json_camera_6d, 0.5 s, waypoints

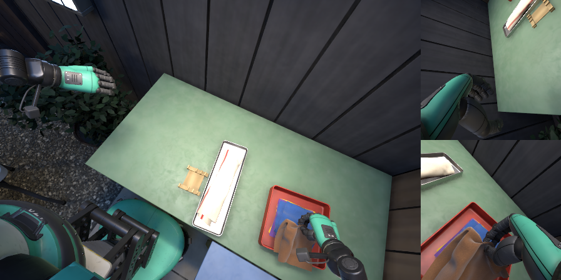R 313 293 644, -6 43 90, 22 -87 44, 0, tips 15 41 123, 24 54 125, 6 53 124, -10 43 56, -22 41 51. L -372 -166 647, -6 -7 100, -100 -1 -6, 52, tips 15 -14 124, 21 -80 125, 4 -80 125, -13 -81 121, -27 -83 109. Base. Camera 1560, 5 -43 -90
{"right": {"position": [0.313, 0.293, 0.644], "rotation": [-0.975, -0.220, 0.042, 0.216, -0.874, 0.435], "gripper": 0.000, "thumb": [0.015, 0.041, 0.123], "index": [0.024, 0.054, 0.125], "middle": [0.006, 0.053, 0.124], "ring": [-0.010, 0.043, 0.056], "little": [-0.022, 0.041, 0.051]}, "left": {"position": [-0.372, -0.166, 0.647], "rotation": [-0.015, 0.998, 0.069, -0.998, -0.011, -0.063], "gripper": 0.052, "thumb": [0.015, -0.014, 0.124], "index": [0.021, -0.080, 0.125], "middle": [0.004, -0.080, 0.125], "ring": [-0.013, -0.081, 0.121], "little": [-0.027, -0.083, 0.109]}, "base": [0.000, 0.000, 0.000]}

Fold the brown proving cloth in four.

{"right": {"position": [0.328, 0.268, 0.686], "rotation": [-0.976, -0.213, 0.039, 0.208, -0.873, 0.442], "gripper": 0.000, "thumb": [0.017, 0.052, 0.119], "index": [0.022, 0.048, 0.123], "middle": [0.006, 0.048, 0.122], "ring": [-0.011, 0.042, 0.057], "little": [-0.022, 0.041, 0.051]}, "left": {"position": [-0.372, -0.166, 0.648], "rotation": [-0.017, 0.998, 0.063, -0.998, -0.014, -0.061], "gripper": 0.051, "thumb": [0.015, -0.014, 0.124], "index": [0.021, -0.080, 0.125], "middle": [0.004, -0.080, 0.125], "ring": [-0.013, -0.080, 0.121], "little": [-0.027, -0.082, 0.109]}, "base": [0.000, 0.000, 0.000]}
